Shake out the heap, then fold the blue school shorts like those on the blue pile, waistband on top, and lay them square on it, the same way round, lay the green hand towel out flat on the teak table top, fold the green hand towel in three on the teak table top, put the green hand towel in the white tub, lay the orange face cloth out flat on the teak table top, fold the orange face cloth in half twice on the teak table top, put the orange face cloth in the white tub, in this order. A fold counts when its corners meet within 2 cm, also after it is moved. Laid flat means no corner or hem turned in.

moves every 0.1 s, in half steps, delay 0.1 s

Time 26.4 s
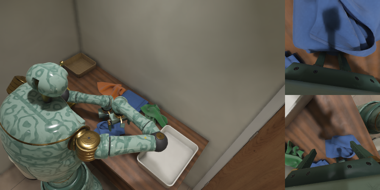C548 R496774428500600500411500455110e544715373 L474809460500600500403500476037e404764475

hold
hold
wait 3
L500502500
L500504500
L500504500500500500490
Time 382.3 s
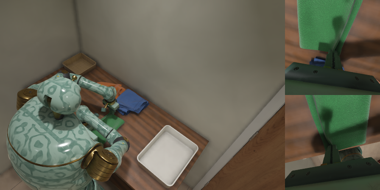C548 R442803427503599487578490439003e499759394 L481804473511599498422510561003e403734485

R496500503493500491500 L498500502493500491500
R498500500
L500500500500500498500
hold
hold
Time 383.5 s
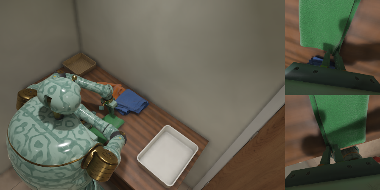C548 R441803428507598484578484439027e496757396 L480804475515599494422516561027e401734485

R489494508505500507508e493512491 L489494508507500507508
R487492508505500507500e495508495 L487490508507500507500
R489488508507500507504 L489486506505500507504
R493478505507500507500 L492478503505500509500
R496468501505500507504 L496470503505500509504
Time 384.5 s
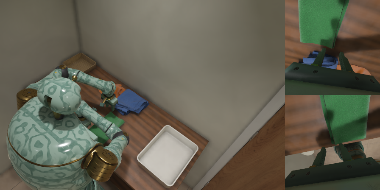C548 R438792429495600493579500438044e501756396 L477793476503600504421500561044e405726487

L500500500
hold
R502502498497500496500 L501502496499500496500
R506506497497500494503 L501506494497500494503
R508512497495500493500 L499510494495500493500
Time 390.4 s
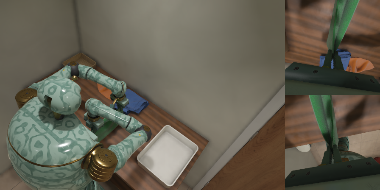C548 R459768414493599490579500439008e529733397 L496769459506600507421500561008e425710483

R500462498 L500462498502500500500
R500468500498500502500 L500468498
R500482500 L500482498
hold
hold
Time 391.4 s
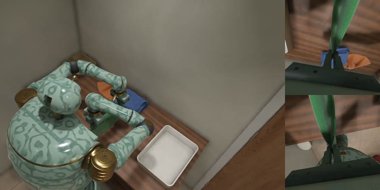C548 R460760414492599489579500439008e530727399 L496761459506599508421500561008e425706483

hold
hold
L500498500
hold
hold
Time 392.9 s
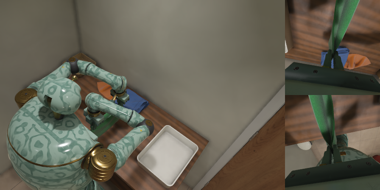C548 R460760414492599489579500439008e530727399 L496761459506599508421500561008e425705483

hold
hold
hold
hold
hold
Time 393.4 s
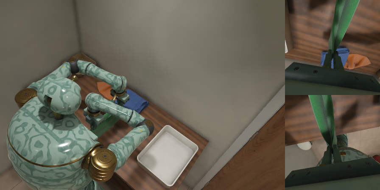C548 R460760414492599489579500439008e530727399 L496761459506599508421500561008e425705483

hold
hold
hold
hold
hold
B500498497
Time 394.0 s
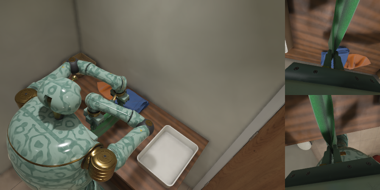C548 R460760414492599489579500439008e530727399 L496761459506599508421500561008e425705483

B501493489
B503485475
R504498497 B504476461
B504468450
B505462440
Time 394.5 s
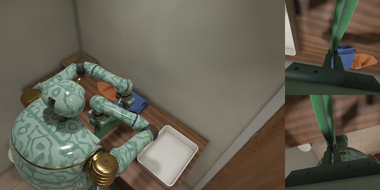C548 R471760407491599490573500432008e542726382 L511761449507599508427500568008e447706477

B505458433
B505455429
B505454427
B505454427
B505457431
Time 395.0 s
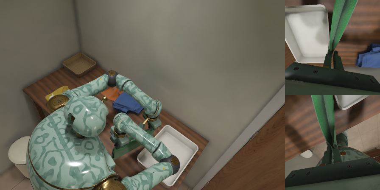C548 R501760380489599493553500415008e563727336 L550761410509599506447500585008e497705453

B505461438
B504467447
B504474457
B503482470
B502490484
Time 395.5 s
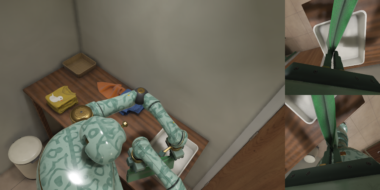C548 R518760354487599496535500406008e569727302 L573761373509599504465499594008e526705429

hold
hold
hold
hold
hold
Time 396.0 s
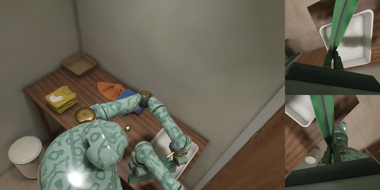C548 R519760352488599496533500406008e570727301 L574761370510599504467500594008e528705428

hold
hold
hold
hold
hold
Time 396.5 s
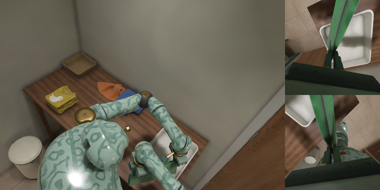C548 R519760352488599496533500406008e570727301 L574761370510599504467500594008e528705428

hold
hold
hold
hold
hold
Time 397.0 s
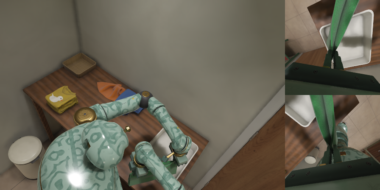C548 R519760352488599496533500406008e570727301 L574761370510599504467500594008e528705428

hold
hold
hold
hold
hold
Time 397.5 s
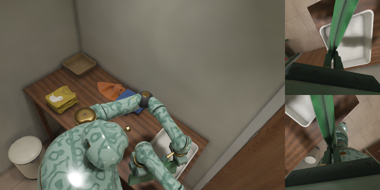C548 R519760352488599496533500406008e570727301 L574761370510599504467500594008e528705428

hold
hold
R509498503500498500500 L505498509500498500500
R519496505500494500500 L513496520500494500500
R526494508500492498500 L518494528500492498500
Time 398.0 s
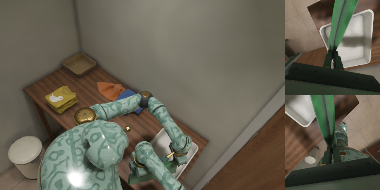C548 R520760352488599495535500406008e570726300 L575761371510599504466500594008e527705429

R528494510502490498500 L521494531500490498500
R530496512502490498500 L521494533502490498500
R534496511502490498500 L523494535502488498500
R538496512500488498500 L526494537500488498500
R540496512500486498500e505488495 L528496540500486498500
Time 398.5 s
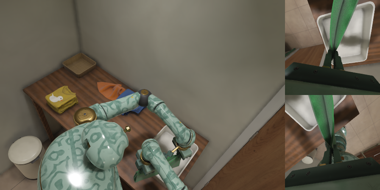C548 R529759355489599495544500410008e571725299 L581759380511599505456500590008e526705431

R545498514502484498500e505490493 L529498544502484500500
R547498515502484498500e505490493 L529498544502484500500
R551498515502482498500e503490495 L529498546502482498500
R553500514502480498500e501494496 L529498548502480498500
R555500516502480498500e504490497 L531498548502480498500
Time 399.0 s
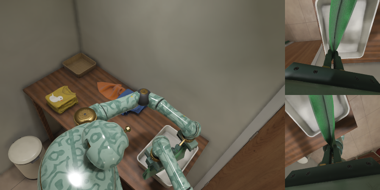C548 R542758359492599494557500418008e572723297 L589759393510599508443500582008e525705432

R555500516502480498500e502492500 L531500546500480498500
R557500516502482498500e499500504 L531500546500480498500
R555500518502482498500e497500507 L531500546502482498500
R553506518502484498500e497500509 L531506544502484500500
R553512518502484498500 L531510542500484500500
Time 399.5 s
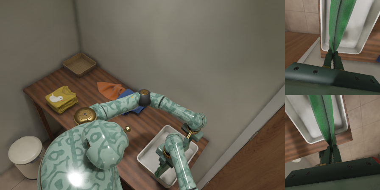C548 R558759364494600494571500429008e572722298 L598760406510599510429500571008e527706429

R541518514502486498500 L525518529500488498500
R527524508502490498500 L515522518502490498500
R514534502 L509532507
R508544499500498498500 L506542501
R502544498 L504542501500498500500
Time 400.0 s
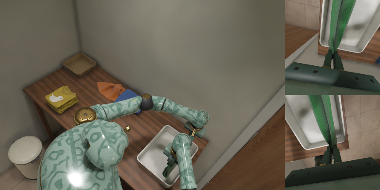C548 R567766367495600495576500436008e569729299 L603767411509599511423500564008e529710425

R500538500 L500538500
R498532500 L498532498
R498528498 L498528500
R498516498 L500514500
R500504500500498500500
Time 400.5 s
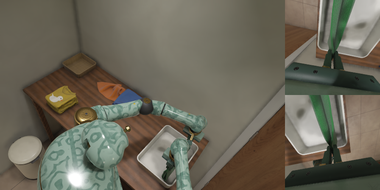C548 R567775367495600495577500436008e567736299 L604776411508599511423499564008e529715424

hold
hold
R498498498
hold
hold
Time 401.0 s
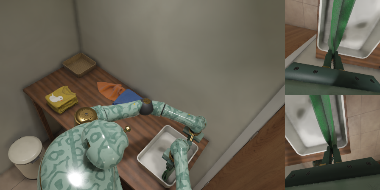C548 R567776367495600495577500436008e567736299 L604776411509599511423500564008e529715424

L498498500
hold
hold
hold
R498508502 L498510502498498500500
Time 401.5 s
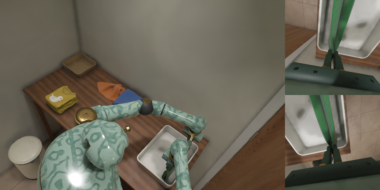C548 R567776367495600495577500436008e567736299 L603776411509599511423500564008e529715424

R499520504500498500500 L499520504496498501500
R495524505500498498500 L495524505494500501500
R491524507497500496500 L491522507494500499500
R482524513497500496500e482520517 L484524513495500497500
R476524518497498494500e481520521 L478524515495500495500
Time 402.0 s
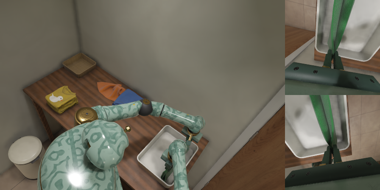C548 R566781368497600493577498436008e563741301 L602782413508599507423502564008e527719427

R476524518495498495500e482516525 L476526518495500495500
R476526518495500495500e482512525 L476526518495500495500
R474528518495500493500 L475526520495500495500
R472528518495500493500 L473528520495500495500
R475530520495500495500 L475530520495498495500
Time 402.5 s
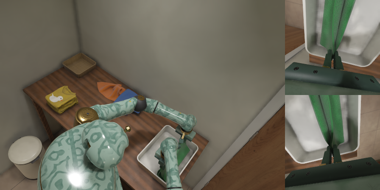C548 R559789374502599489577491437008e558744309 L596790418513599503423509564008e519724437

R477530520497500494500 L476530518495498495500
R476532516497498494500 L478530517495500495500
R476530516495498495500 L478530517495500495500e473510524
R478528515495500495500 L478528515497500494500
R480528515 L480526515497500496500
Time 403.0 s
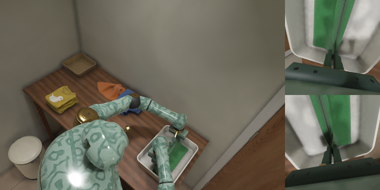C548 R553797379507599485577485438008e551748315 L590798423518598499424515563008e511727444

R484524513499500496500 L484524513497500496500
R485524510 L486524512497500496500
R487522508498500498500 L487522510
R489518508 L489518508
L494510503
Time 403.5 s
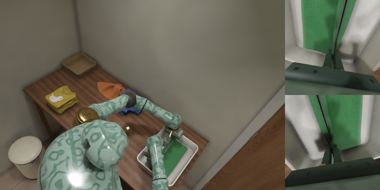C548 R549804382509598483576482438008e546750319 L585805427520598497424518563008e507731446

R498502500 L498502500
hold
hold
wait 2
R500502498 L500500500
R498504500500500500508 L500502500500500502508
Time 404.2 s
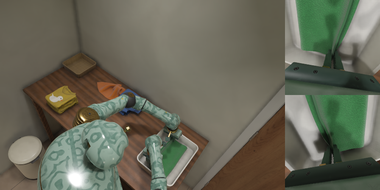C548 R549805383509598484576483438008e546750319 L585806427520598497424518563008e507731446

R496502503 L496502503
R492500503500500500517 L493500505500500500517
R491498505 L491498507
R489496508502500500512 L489496506502500500512
R489496508505500503500 L489496508502500502500
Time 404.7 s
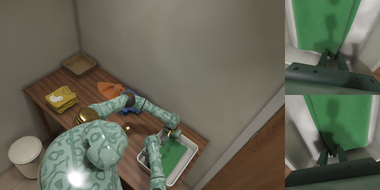C548 R547805384509598484576483437040e545750320 L583806428520598497424517563040e505731448

R489494508505500505504 L489494510505500505504
R491490505505500507500 L491490505505500507500
R495484505505500507500 L494484501505500507500
R496474503505500507500 L496474501505500507500
R496466503507500507500 L496466503507500507500
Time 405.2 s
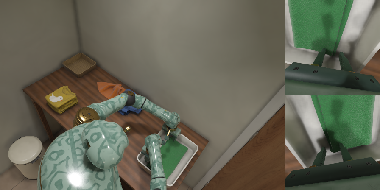C548 R545802386503599489577491437044e546749319 L581803430514599502423510563044e506728448

R498464500507500507500 L496464501507500507500
R500466500505500505500 L498466500505500507500
R500478500503500504500 L500478500503500506500
hold
hold
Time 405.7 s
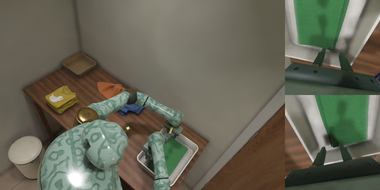C548 R545795386498600493577497437044e549748318 L581796430509599506423503564044e508724448

hold
R498482498504504499503 L498480498500498502503
R500462498506506499504 L497462496500496502504
R504454497508506499500e517490489 L499454496501494504500
R504456497510508497500 L499456494501492504500
R507462495508514497500 L501460492500490502500
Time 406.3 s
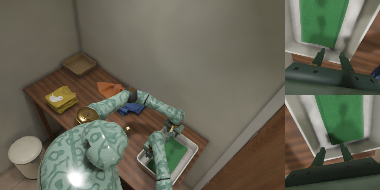C548 R545788385499600498575499433048e553746315 L581788430507600507421501561048e509720448

R511466492504520499500 L500464490500488502500
R512470488504522499500 L500470488498486500500
R518472485504522497500 L500474484498486500500
R522476485502522498500 L501476482500486500500
R526480482502520500500 L503480479500488498500
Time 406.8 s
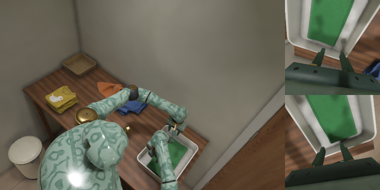C548 R549779382502600502561501420048e559740311 L581780427505600507414501551048e511715448

R527486480502520500500 L503486479500488498500
R527490480502518500500 L501488480500488500500
R524494482502516498500 L501492480498490500500
R520496485502514498500 L501496482498492500500
R513498490 L500498490
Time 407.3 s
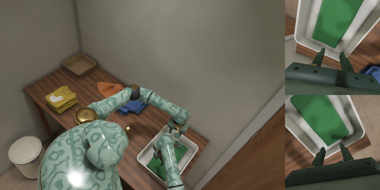C548 R556776377503600504546502411048e563738305 L582777421505600507409502541048e513714446

hold
hold
hold
B500501501
B499505504
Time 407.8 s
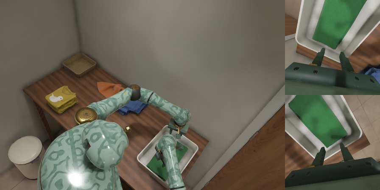C548 R557776377503600504544502410048e564738305 L582777420505600507408502540048e513713446

B498511509
B496517513
B495523518
B494528522
B493533526
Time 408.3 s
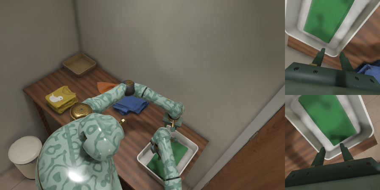C548 R549776391503600504549502413048e559738319 L571777436505600507406502535048e501713458

B491537529
B490541532
B490545535
B489547538
L500500500 B488550540
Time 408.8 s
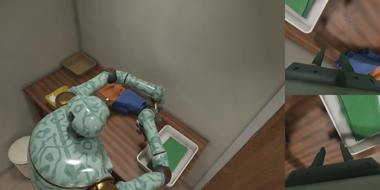C548 R527776421502600505560502420048e546738351 L544777468504600507403502523048e471713481

B488551541
B488553542
B487553542
B487552541
B488551540
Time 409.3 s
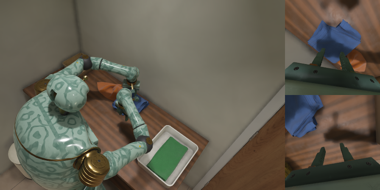C548 R494776454502600505572502430048e525738388 L503777504503600508400502507048e430714504

B489550540
B489548538
B489546536
B490542533
B492537530
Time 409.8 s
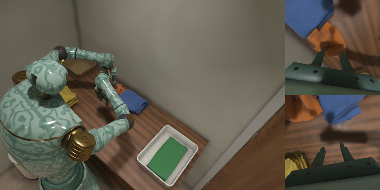C548 R461776479501600505581502441048e500738418 L463777529502600508400502493048e390714520

B493533526
B494528522
B495523518
B496518514
B497512509
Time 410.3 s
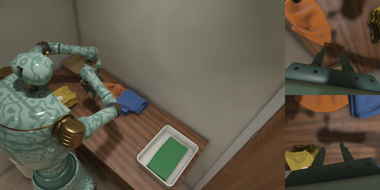C548 R441776491501600505585502448048e485738433 L439777541501600508401502485048e367714526

B499506504
hold
hold
hold
hold
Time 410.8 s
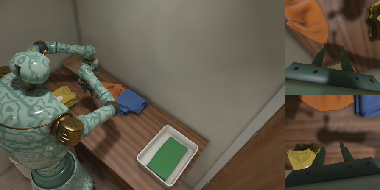C548 R439776492501600505586502448048e484738434 L437777542501600508401502484048e365714526

hold
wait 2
R504498501500504500500 L500500500
R509498505500508500500 L502500500
R511500504500512500500 L504502499
R511500504502512500500 L504502499500498498500
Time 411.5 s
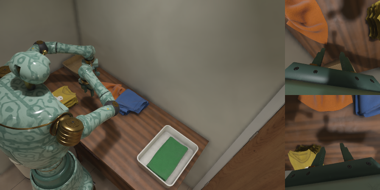C548 R440776493501600505584502445048e484738434 L437777542501600508401502484048e366714526

R513500506502512500500 L504502499
R513500506502514500500 L502502500
R513500508500514500500 L504502501498498500500
R513500508500516500500 L504502501
R515500508502516500500 L504504499
